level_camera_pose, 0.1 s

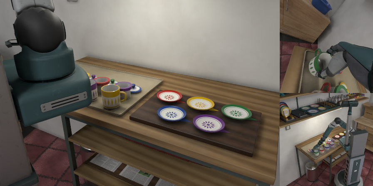R -530 389 1090, 0 100 0, -47 0 88, 67, tips 16 5 125, 21 86 126, 4 86 125. Base. Camera 484, 0 44 90, 100 0 0
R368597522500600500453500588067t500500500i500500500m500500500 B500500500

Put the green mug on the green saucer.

R370586522500600500454500589052t501520499i499487499m500492499
